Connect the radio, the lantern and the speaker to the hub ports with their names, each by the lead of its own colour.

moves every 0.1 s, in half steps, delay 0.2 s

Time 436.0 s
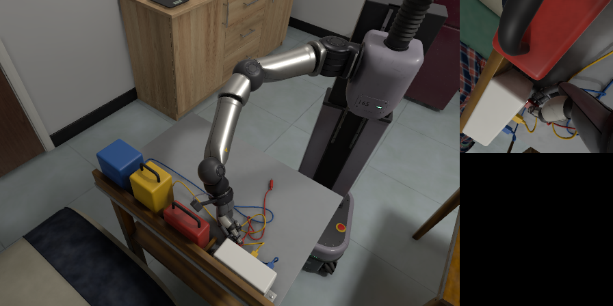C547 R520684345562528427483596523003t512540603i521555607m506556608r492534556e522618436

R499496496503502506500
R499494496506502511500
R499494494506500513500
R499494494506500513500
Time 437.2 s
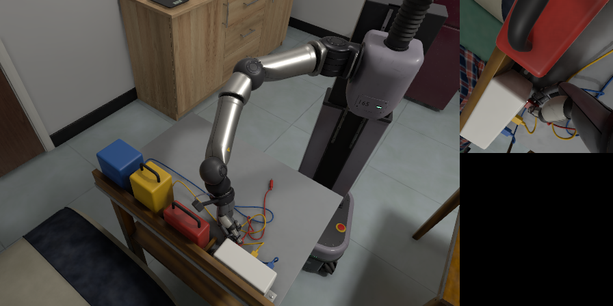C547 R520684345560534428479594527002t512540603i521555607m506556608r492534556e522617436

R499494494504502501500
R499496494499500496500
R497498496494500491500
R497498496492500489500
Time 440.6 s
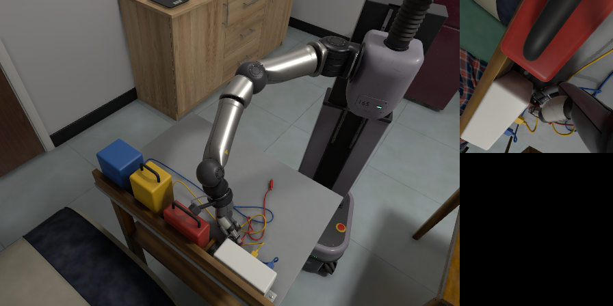C547 R519683344561535429483594531002t511541603i521555607m506556608r492534556e523618433

R502498498
R502498500
hold
R502498500498500500500
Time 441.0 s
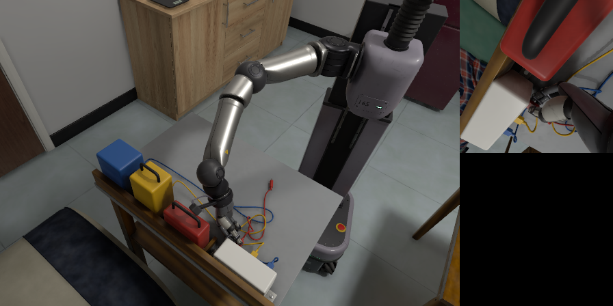C547 R519683344561535429483594531002t511540603i522555607m506556608r492534556e523617433

hold
hold
hold
Rt499487501i501509500m501507500
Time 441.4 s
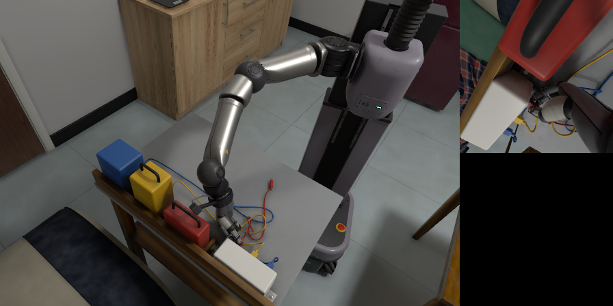C547 R519683344561534429483594530002t511540603i522555607m506556608r492534556e523617434

Rt499483501i501510500m501510500
Rt500483501i501510500m501510500
Rt498482500i499504499m499505499
Rt499491500i497500499m498499498
Rt499496500i496498499m497498498
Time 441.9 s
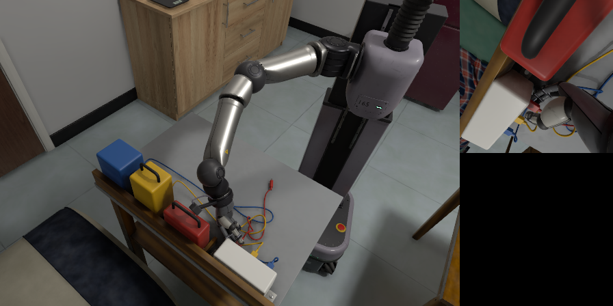C547 R519683344561534429483594530025t511527604i523564607m507564608r492534556e523617434

Rt500500501m498498499
hold
Ri499500500
hold
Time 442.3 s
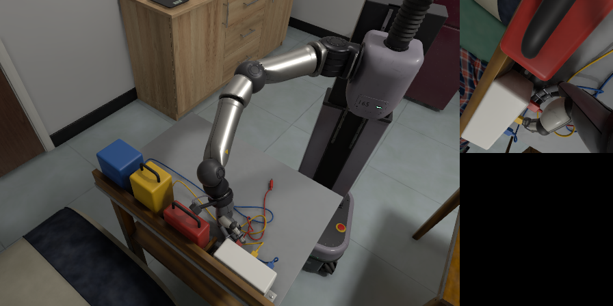C547 R519683344561534429483594530033t510518604i519563606m504563605r492534556e523617434

hold
R496494511
R491490520
R487482533
R487474543
R491458554
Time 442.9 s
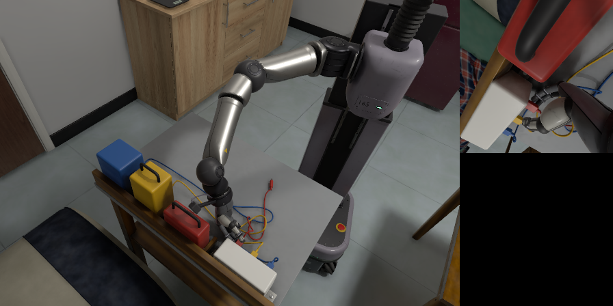C547 R519683345561534429483594530032t510518604i518563606m504563605r492534556e522617435

R499442563
R505436564
R510438559
R509458539
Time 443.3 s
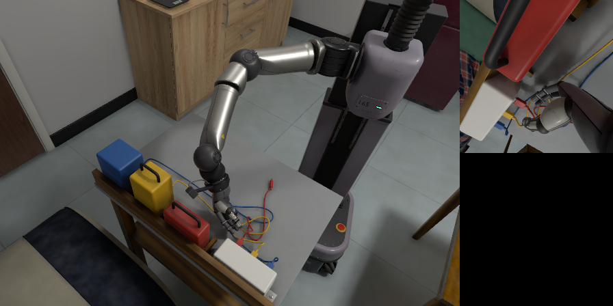C547 R517677353561534428483594530032t510518604i518563606m504563605r492534556e519613444

R505476519
hold
hold
R502498500
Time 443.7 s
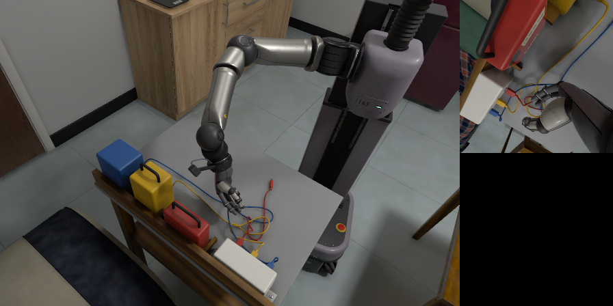C547 R518669361561534428483594530032t510518604i518563606m504563605r492534556e517609454

hold
Rt500499500i500501500
Rt500493501i499508501m500492496
Rt501483501i497517501m500481483
Rt503476500i496521499m501476467
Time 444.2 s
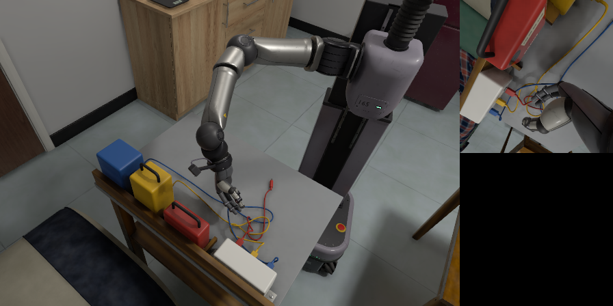C547 R518669361561534429483594530033t510518605i518564606m504562605r492534556e517609454

Rt503479498i496516497m502484464
Rm501494477
hold
Rm500500497
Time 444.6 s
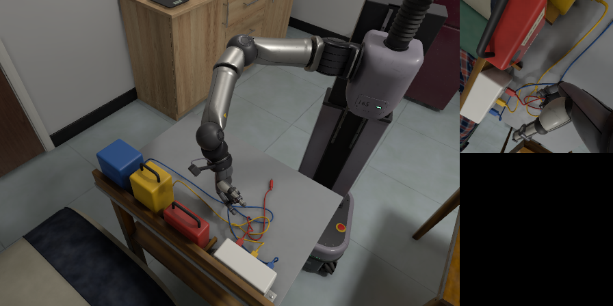C547 R518669361561534429483594530056t513493604i513587605m505537568r492534556e517609454

hold
R504500499500502510500t500507501i500492501
R508500497502508526500t500511501i500488501
R515502491504512544500t500514501i500488501
R520502486504518560500t500511500i500488500e504468499
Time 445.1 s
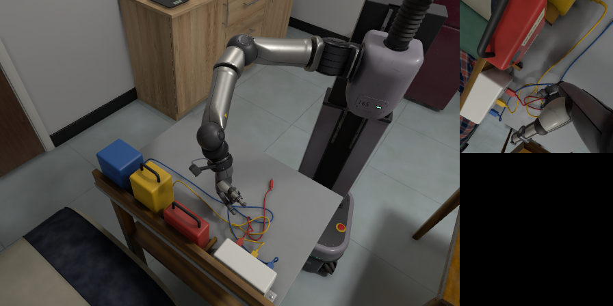C547 R518669361560536428480593530053t513494604i513583605m505537563r492534556e517609455

R524504484506520572500t500511500i500488500e509458480
R525504481507522578500t500512500i500489500
R525504481510522579500t500511500i500488500
R525504479512522579500t500509500i500488500
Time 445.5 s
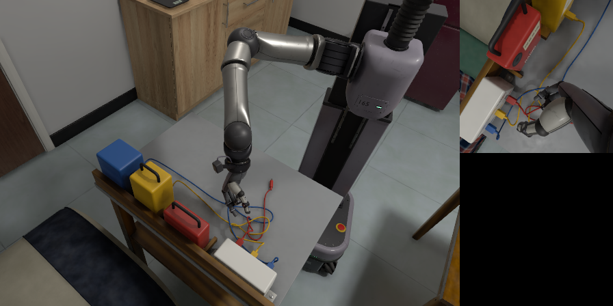C547 R520671359537556425453580537030t513509605i513567605m505537563r492534556e517604454

R523504478514522579500t500509500i500494500
R523506478518524578500t500500499
R523508478519524576500t500510498i501488497m500500499r500500499
R523510478521522573500t500503500i500498500m500499500
